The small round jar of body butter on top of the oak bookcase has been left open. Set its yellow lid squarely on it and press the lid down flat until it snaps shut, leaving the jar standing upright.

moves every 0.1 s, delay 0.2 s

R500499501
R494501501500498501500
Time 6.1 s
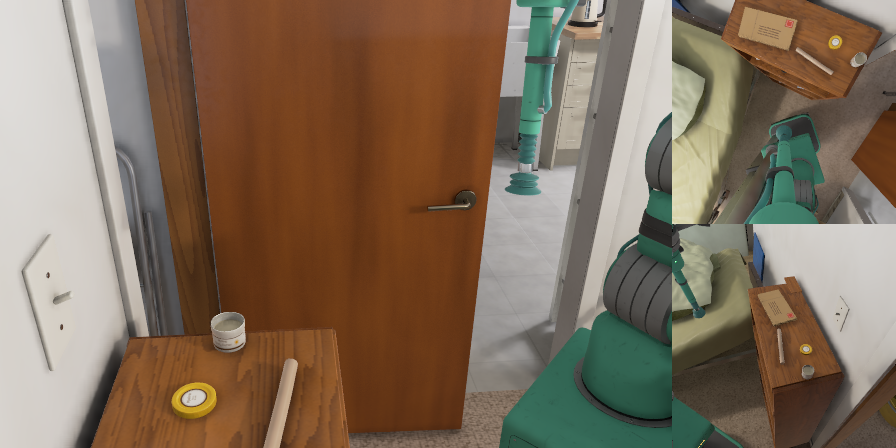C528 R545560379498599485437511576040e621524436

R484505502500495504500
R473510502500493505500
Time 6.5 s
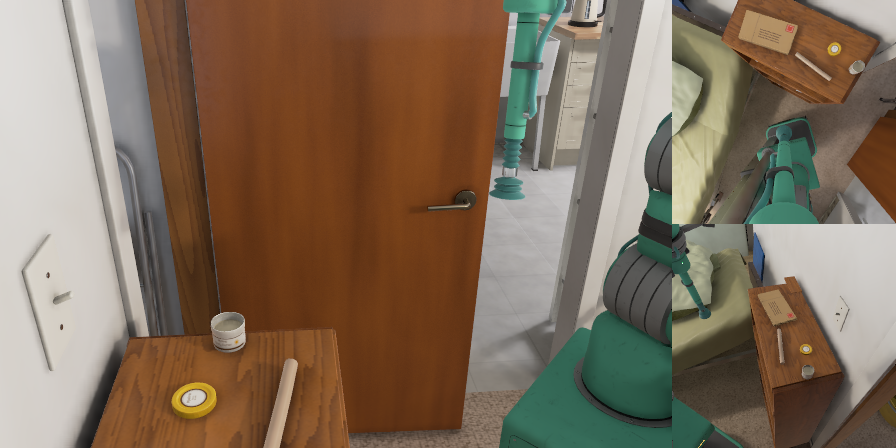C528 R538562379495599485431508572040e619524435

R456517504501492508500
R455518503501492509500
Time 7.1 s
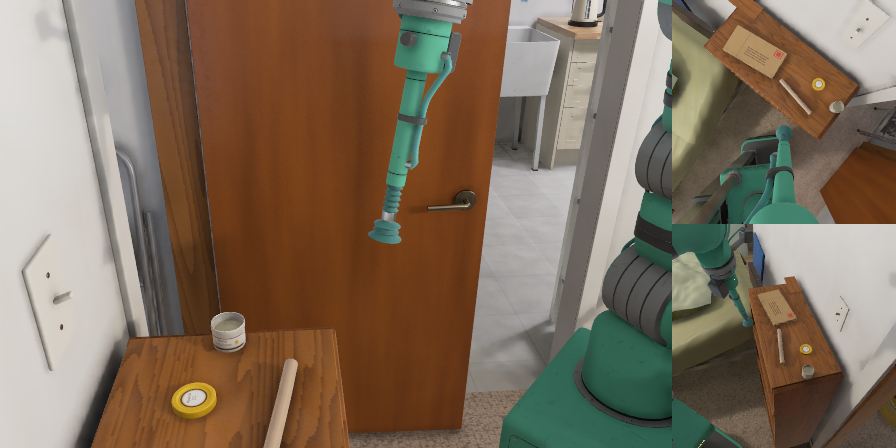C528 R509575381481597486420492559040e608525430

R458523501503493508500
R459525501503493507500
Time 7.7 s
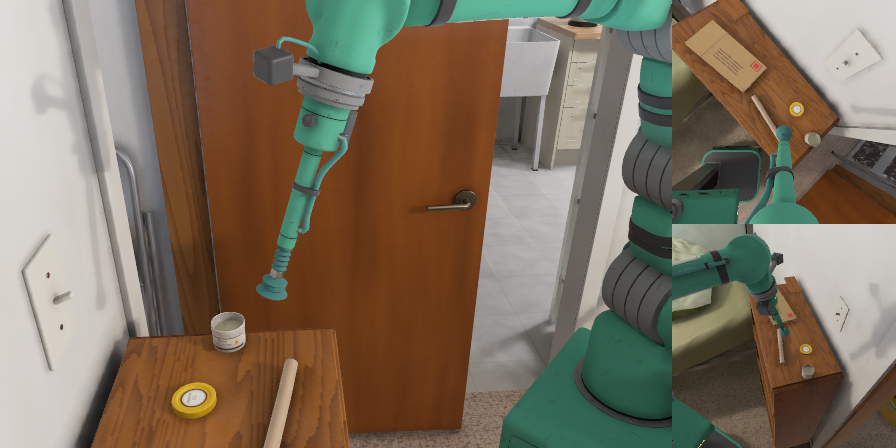C528 R481593381470595488413478544040e593528424

R473532499502493504500
R480529499502493503500
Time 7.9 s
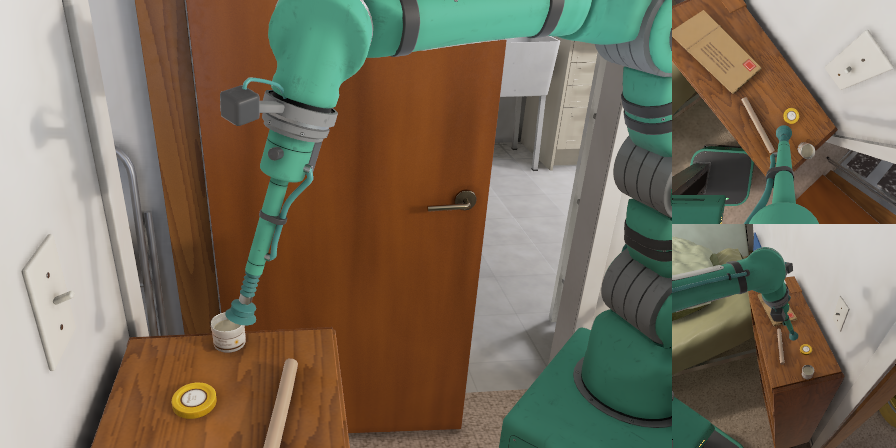C528 R473600381469595488411476538040e587531423

R487523499503492503500
R493515499502494502500
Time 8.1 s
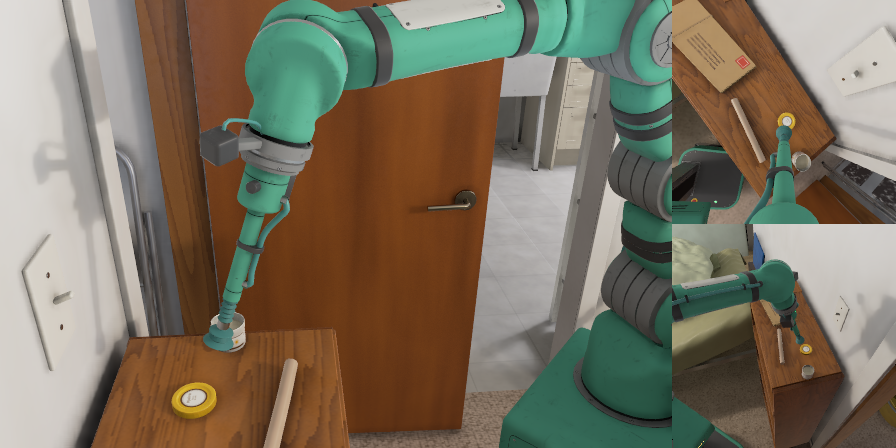C528 R468607380468594488409474533040e583532421

hold
hold
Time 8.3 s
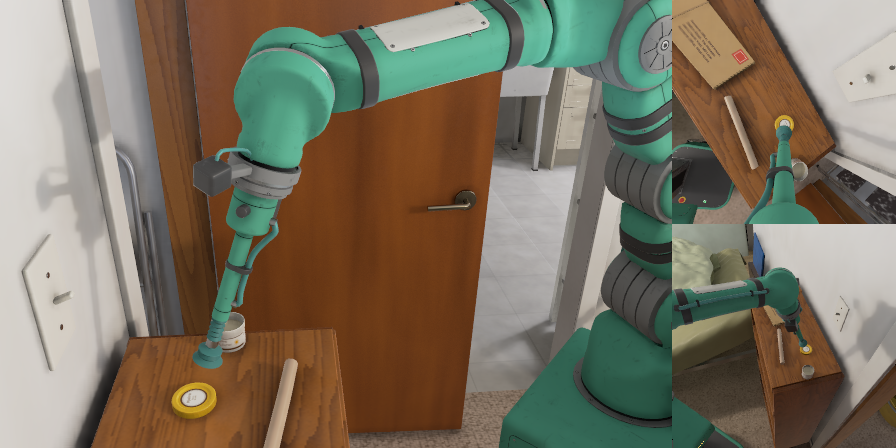C528 R466611380468594489408472528040e581533421

hold
hold
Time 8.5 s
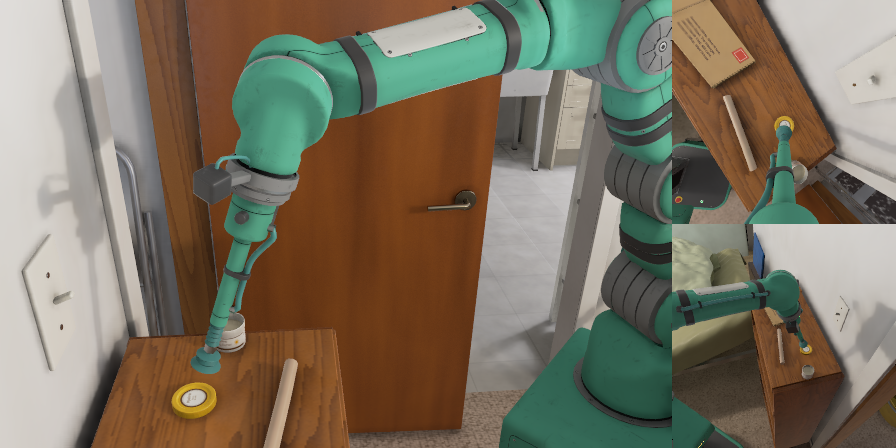C528 R466611380468594488408472527040e581533421

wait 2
R502497502
hold
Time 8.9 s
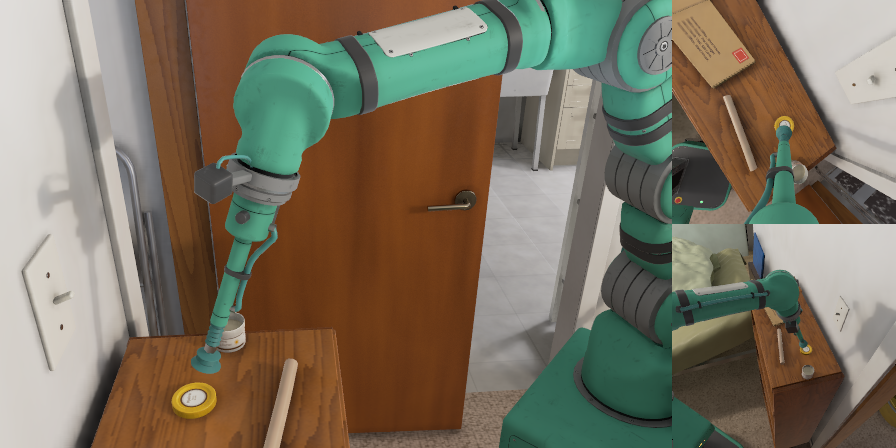C528 R466611380468594488408472528040e582533421

hold
hold
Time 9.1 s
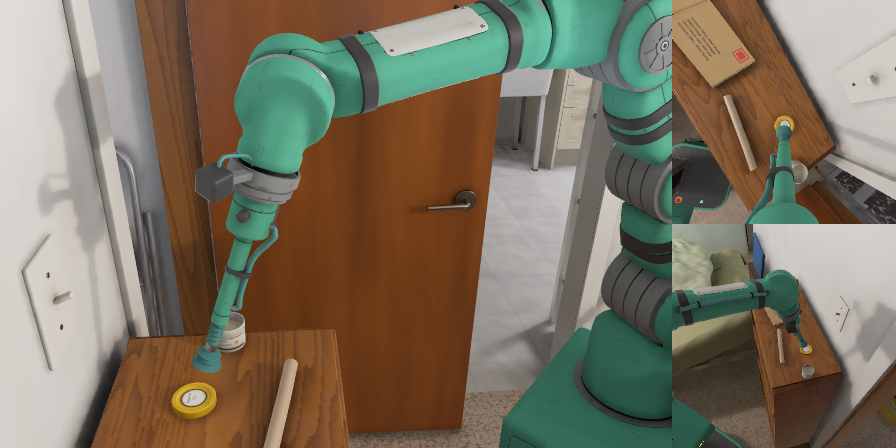C528 R466611380467594488408472528040e582533421

R497503500502500494500
R492508498504500488500
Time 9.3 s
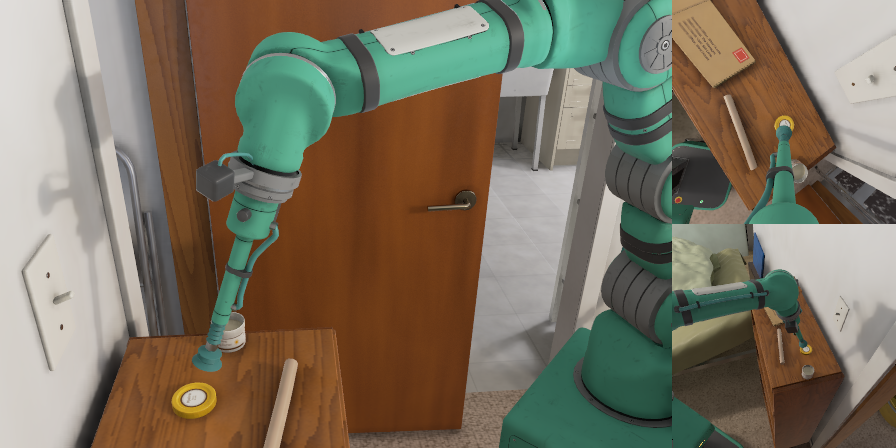C528 R466611380468594488408472528040e582533421

R490516497505500485500
R492516498506500485500
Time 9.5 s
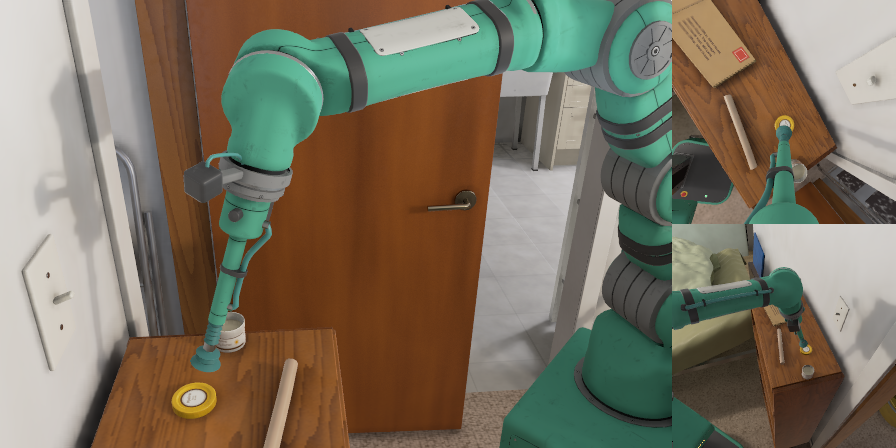C528 R465613379476597491406479527040e574537418

R495515500506500486500
R498512500504500487460e460536486
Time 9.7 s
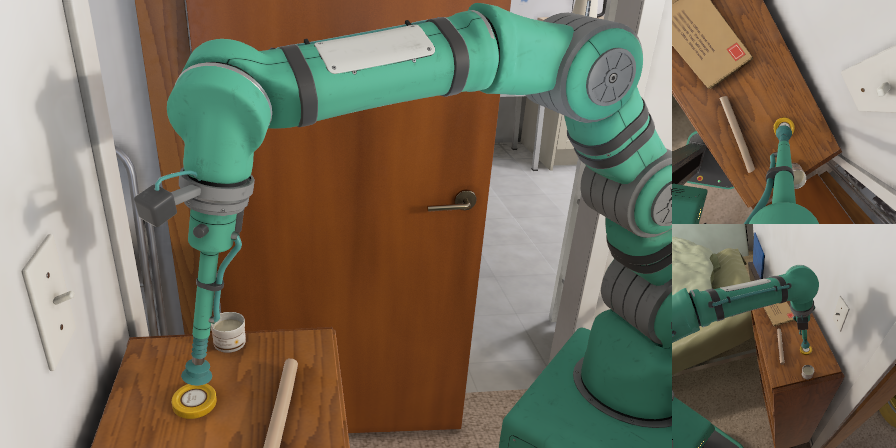C528 R462616379488599496404489526040e563544414

R500509500502500492500e477524492
R501507501
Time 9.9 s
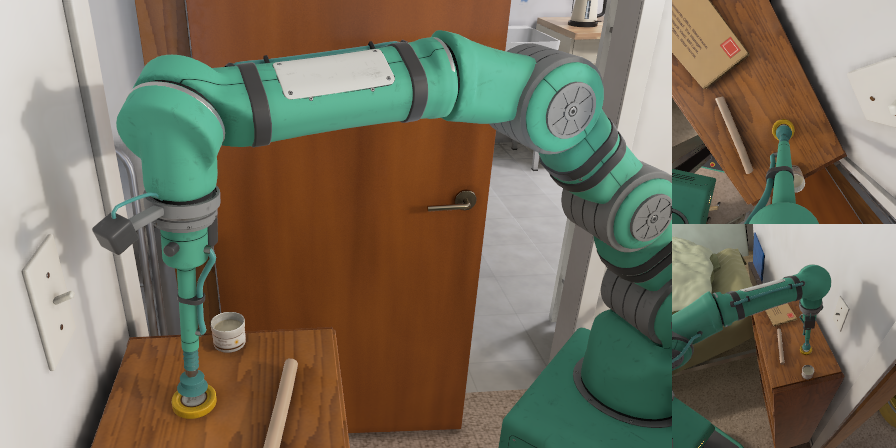C528 R462619379498600499403498526040e554551411

R502503501
R502502501
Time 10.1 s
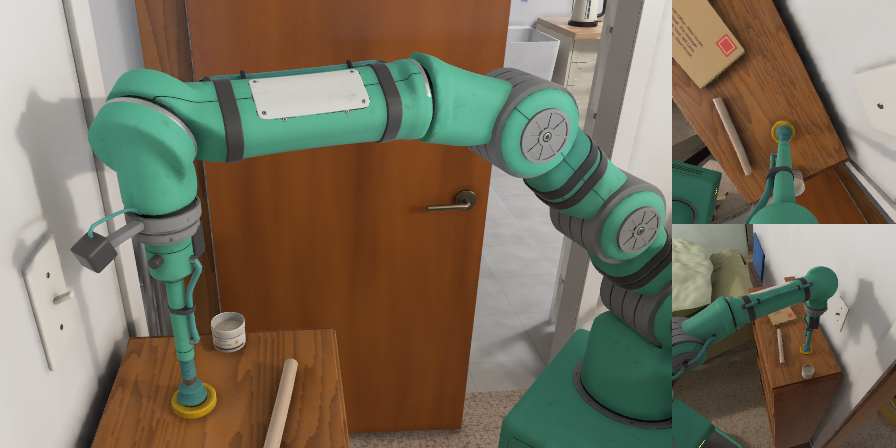C528 R462621379500600500403500526040e552553411

R501501500
hold
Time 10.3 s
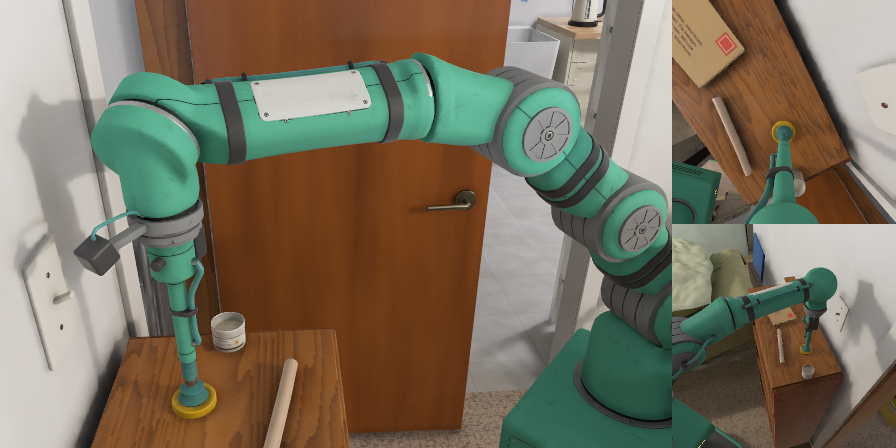C528 R462622379500600500403500526000e552553411

hold
hold
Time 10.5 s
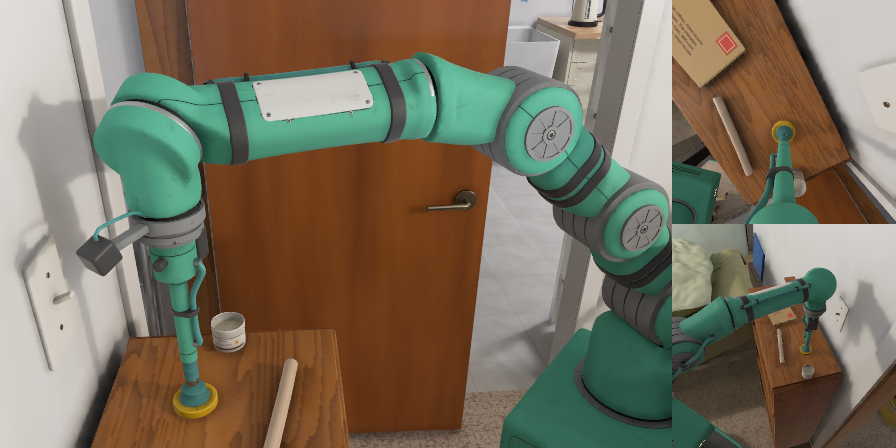C528 R462622379500600500403500526000e552553411

R500494502499500503500
R500486504498500506500
R502476511497500509500
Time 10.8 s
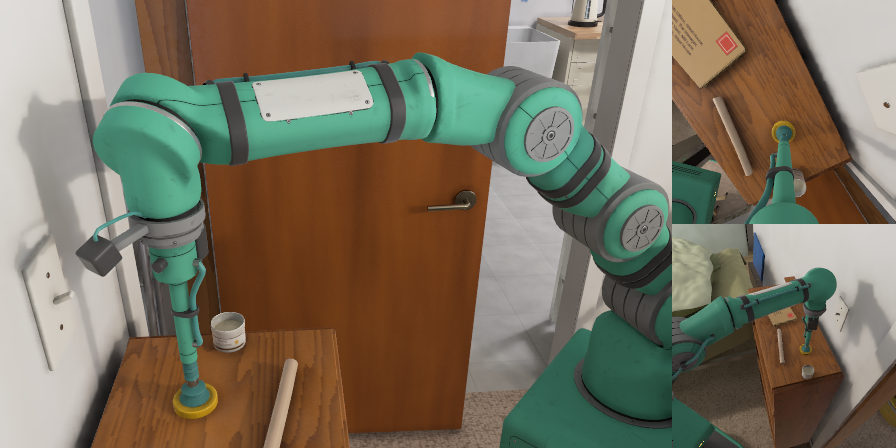C528 R462622379500600500403500526000e552553411

R504473518497500511500
R506474529497500510500
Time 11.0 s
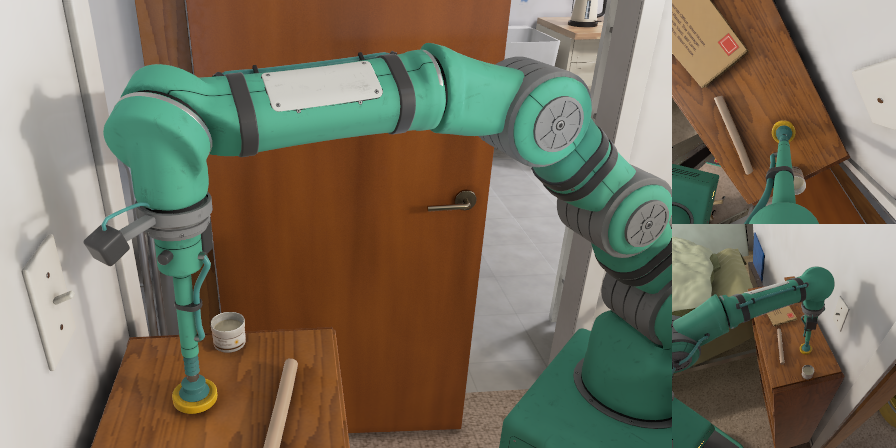C528 R462618380494600498404495526000e559547414

R508481538499500505500
R507490541502500497500
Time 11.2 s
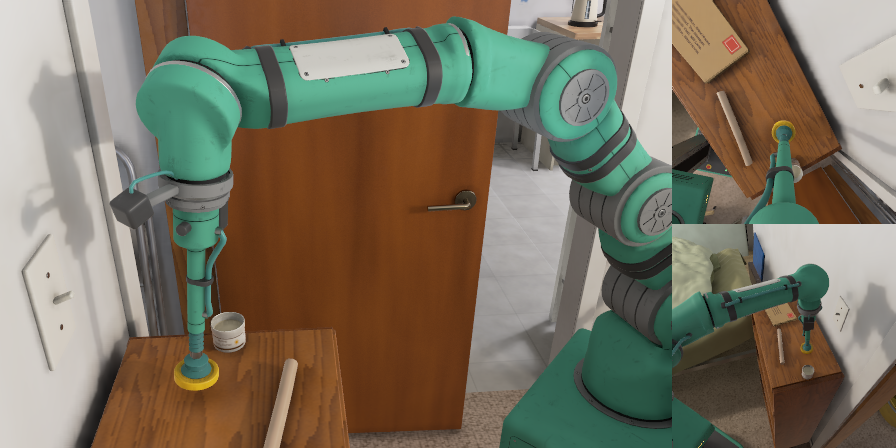C528 R464612385485599495404487526000e568540419

R507499537504500490500
R505505529504500487500
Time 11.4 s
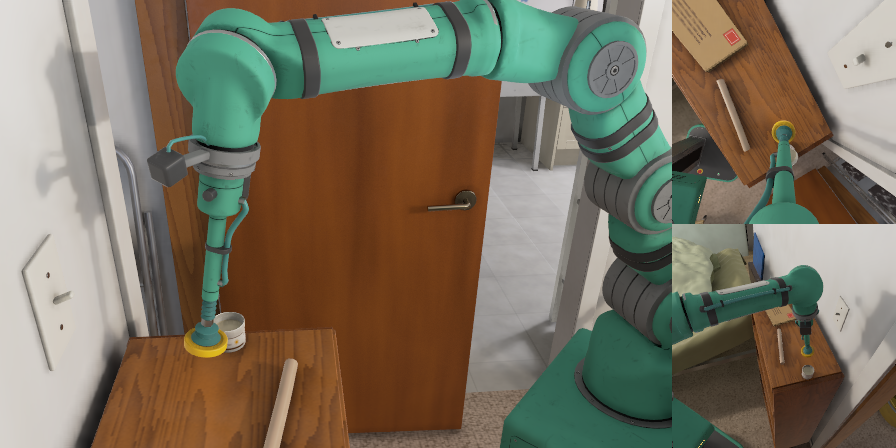C528 R466608394483598495405485526000e571538422

R503506520503500488500
R501505510502500493500
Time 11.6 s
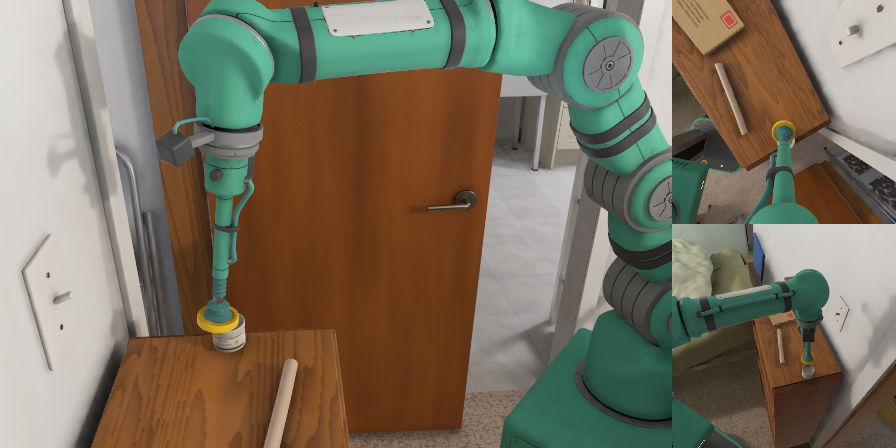C528 R467608401491600497404492526000e566540423

R500501503
hold
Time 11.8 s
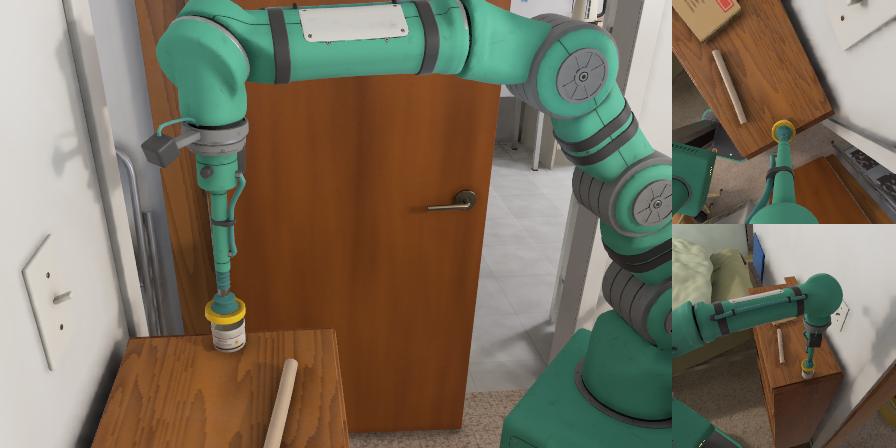C528 R468610405499600499403499526000e562543423

hold
hold
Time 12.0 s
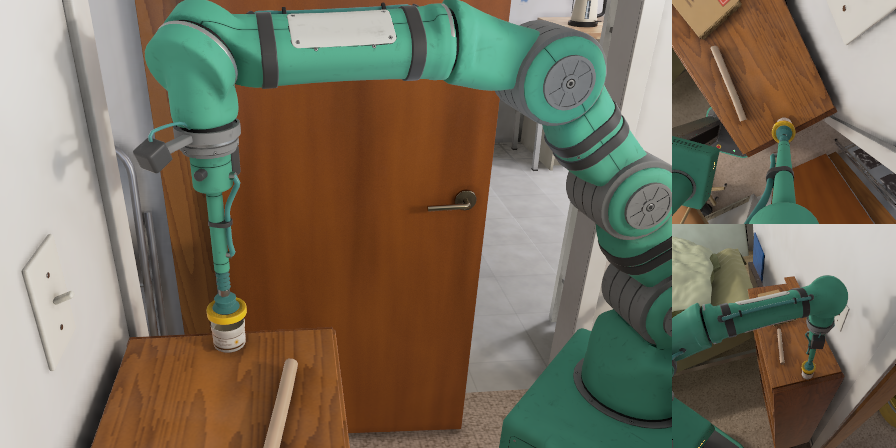C528 R468610405500600500403500526000e562543423

hold
R499501501
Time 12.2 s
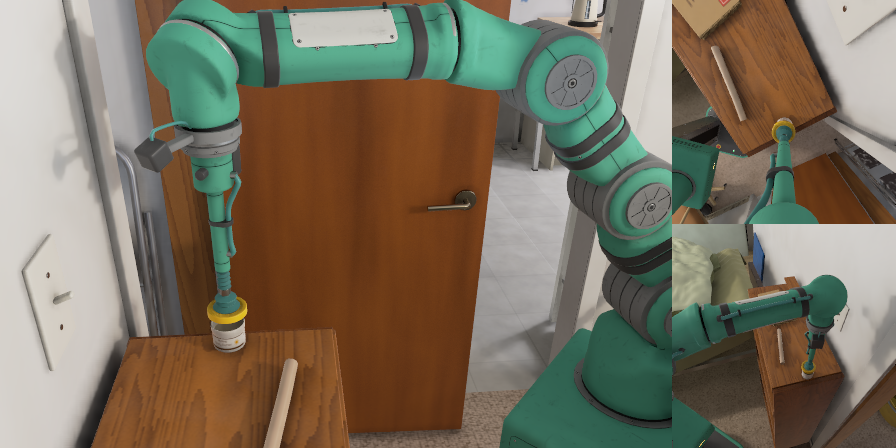C528 R468610405500600500403500526000e562543423

R498501501
R499501501
hold
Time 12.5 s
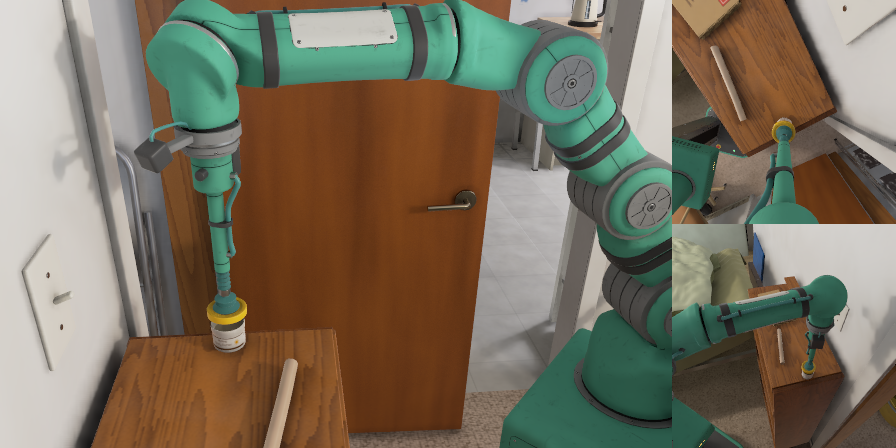C528 R468610405500600500403500526000e562543423

hold
hold
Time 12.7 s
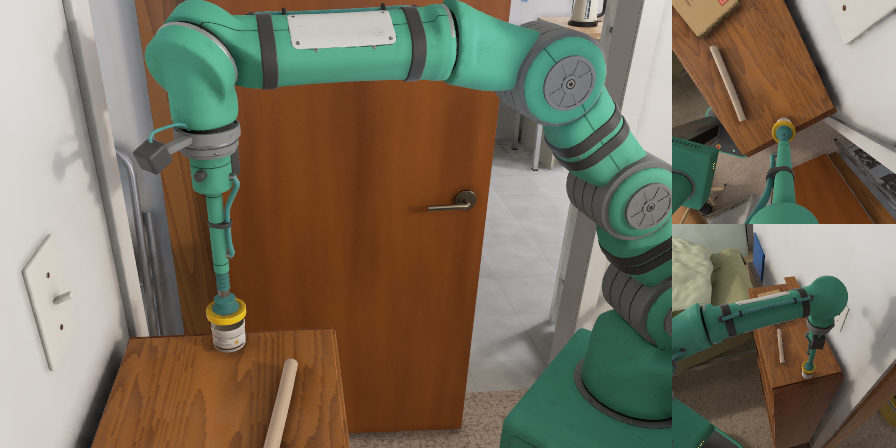C528 R468610405500600500403500526000e562543423

R499503501
R499507501
R499507501
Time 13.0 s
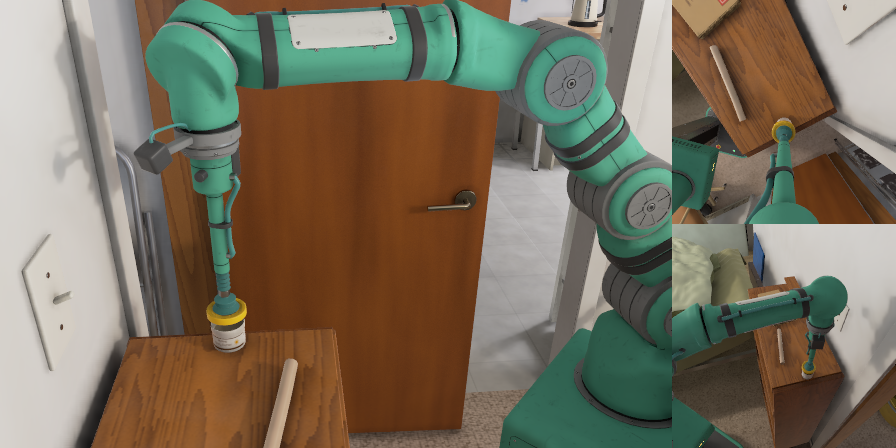C528 R468610405500600500403500526000e562543423

R499505501
R500505501
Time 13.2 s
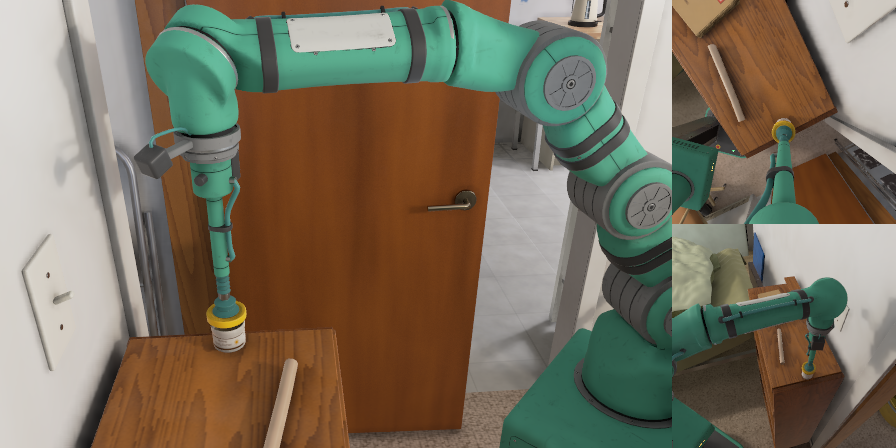C528 R468612405500600500403500526000e562543423

R500506501
R500507501
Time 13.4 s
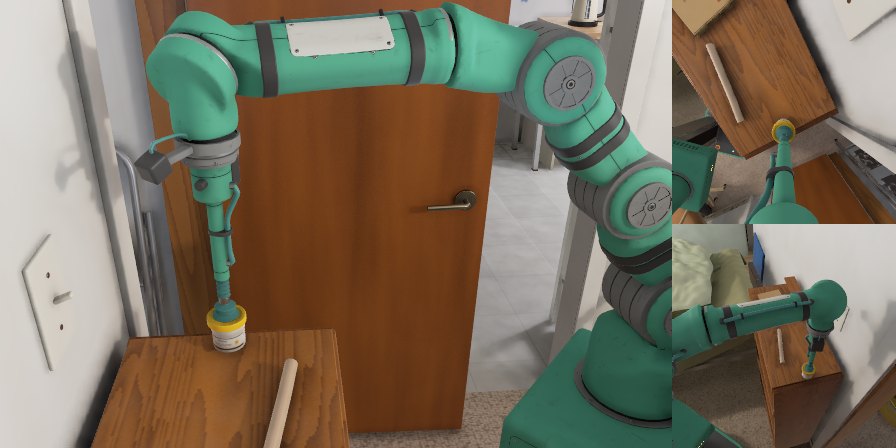C528 R467614405500600500403500526000e562543423

R499508501
R499512501
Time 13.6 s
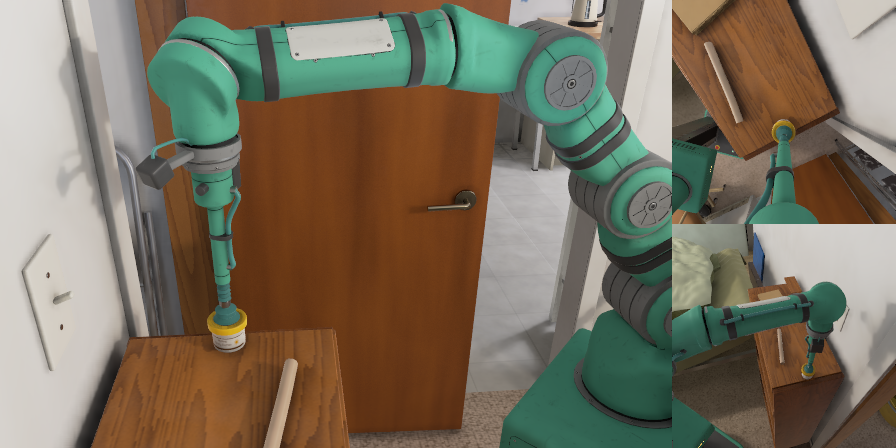C528 R467615405499600500403500526000e562543423

R499514501
R499515501
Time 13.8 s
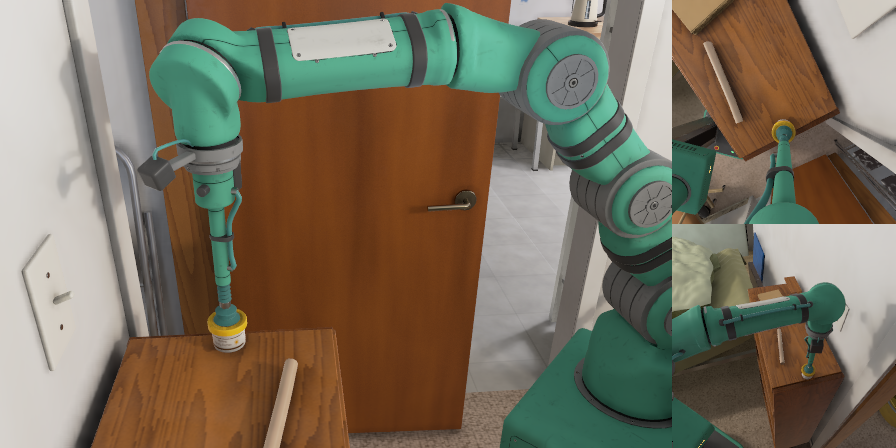C528 R468615405499600500403499526000e562543423

hold
R499509501
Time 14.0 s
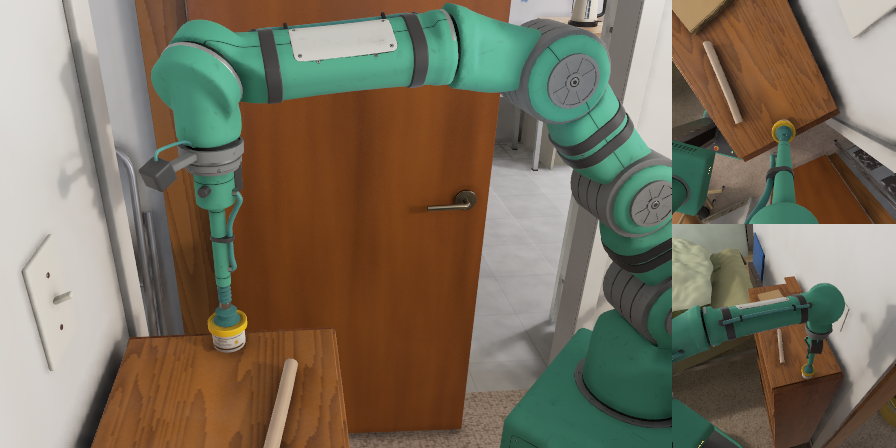C528 R468615405499600499403499526000e562543423

R499502501
R499497501
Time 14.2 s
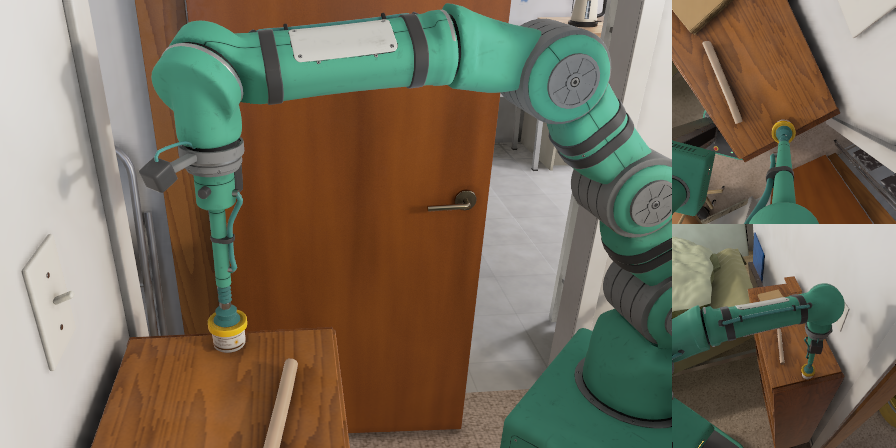C528 R467615405499600500403499526000e562543423

R500493501
R500493501
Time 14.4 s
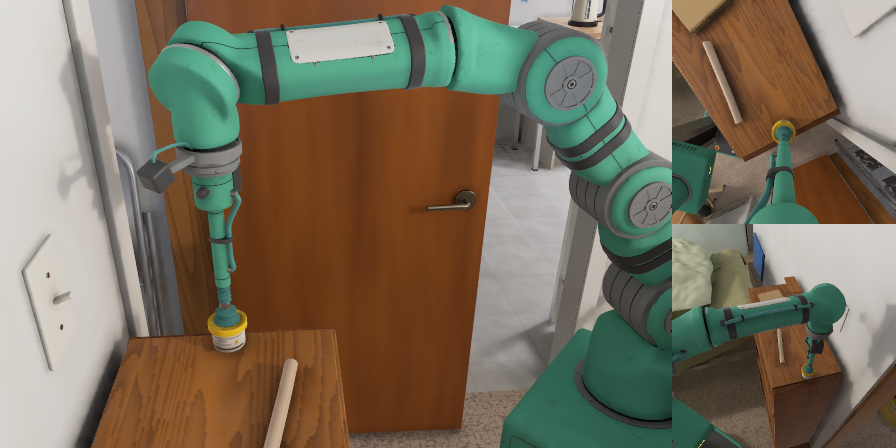C528 R467615405500600500403500526000e562543423

hold
hold
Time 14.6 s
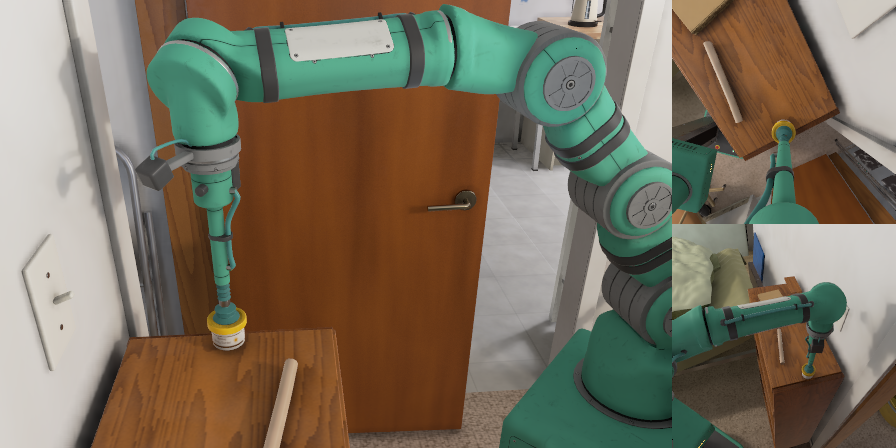C528 R467614405499600500403500525000e562543423

R500498500
R500500500
R500503500
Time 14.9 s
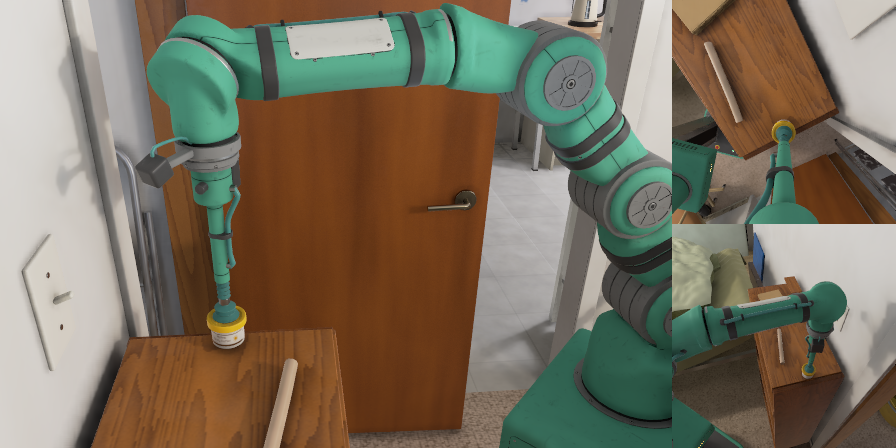C528 R467614405500600500403500525000e562543423

R500505500500500499530
R500503501
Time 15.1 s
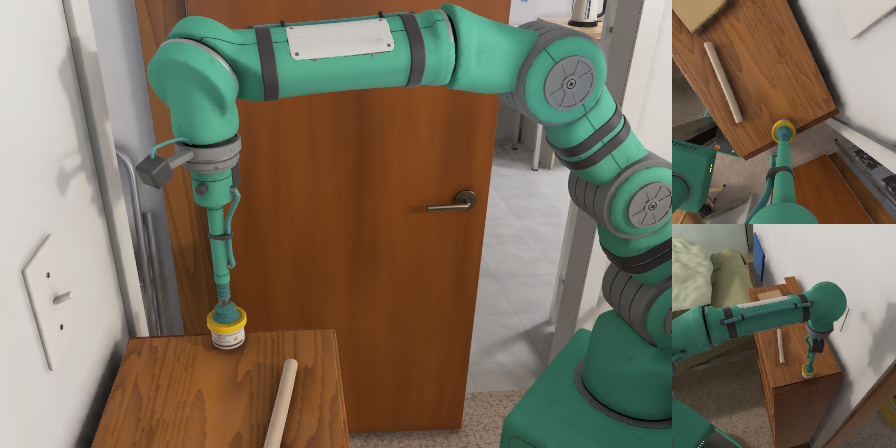C528 R467615405500600500403500525000e562543423

hold
R500500501
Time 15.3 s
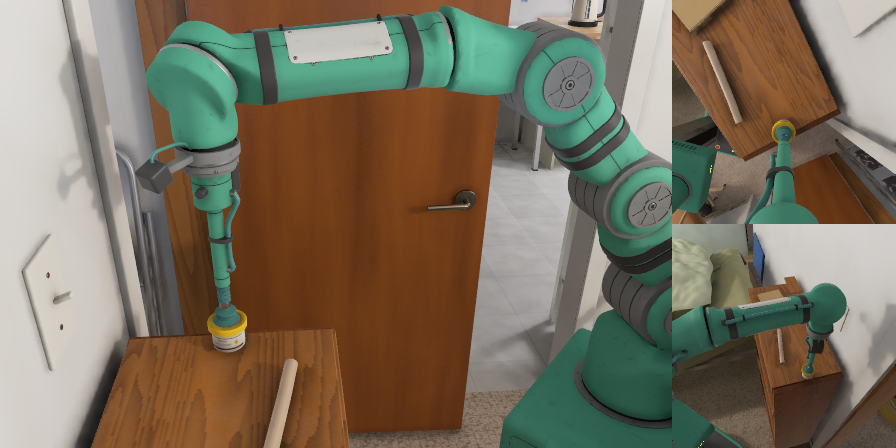C528 R467615405500600500403500525000e561543423

R500497501
R501492501
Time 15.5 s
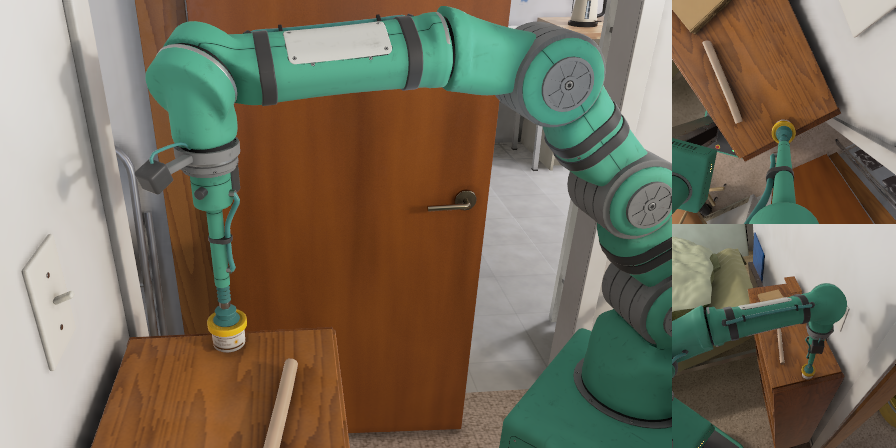C528 R467616405501600500403501525040e561543423

R501488501500501502500
R502481500499500506500
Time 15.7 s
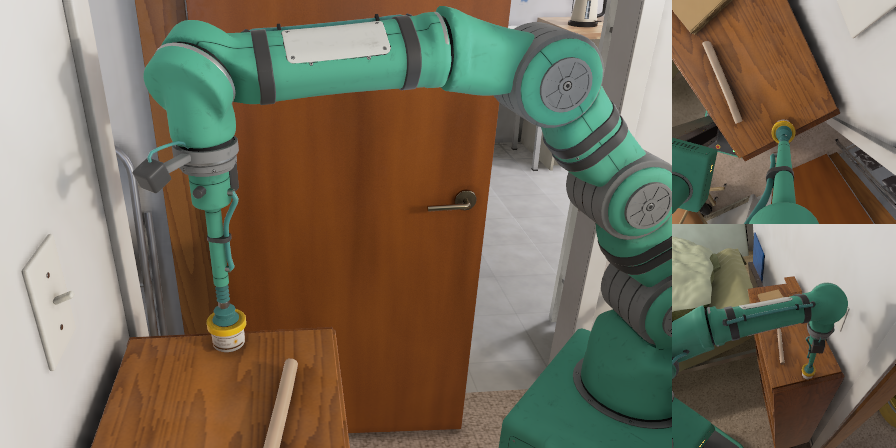C528 R467614405501600500403501526040e561543423

R506472501498500509500
R511464503498500511500
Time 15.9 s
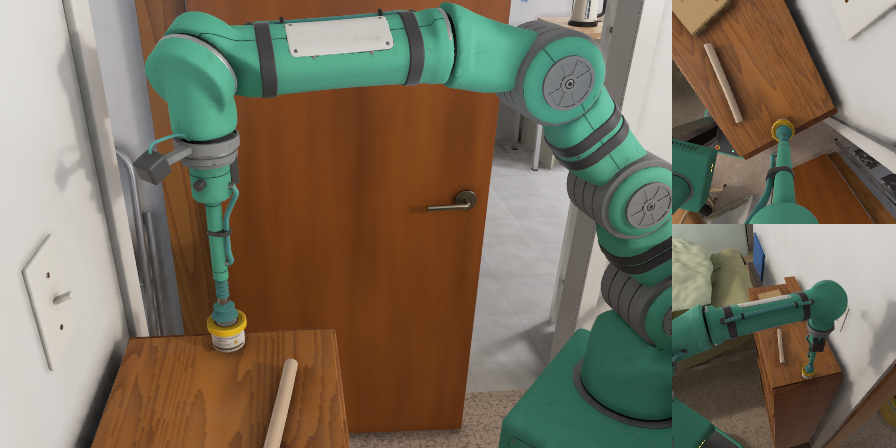C528 R467611405497600499403497526040e565541424

R517462504498500511500
R524464504498500511500
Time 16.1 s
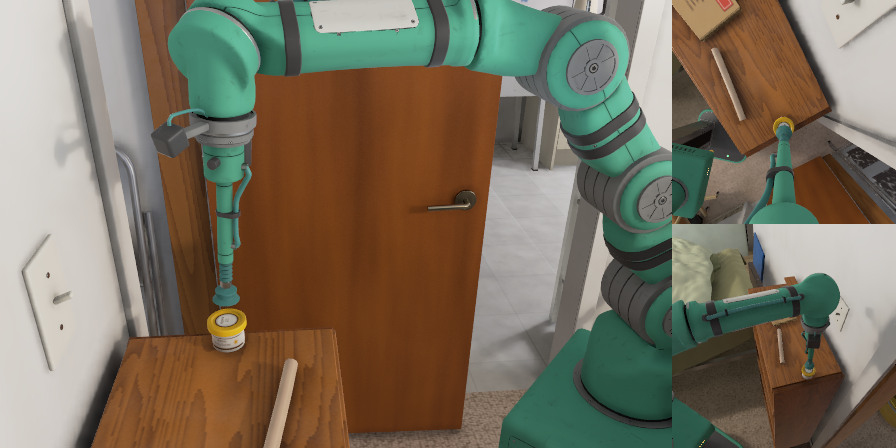C528 R469603406488599498404489526040e573537425

R525470505498500511500
R522478504498500511500
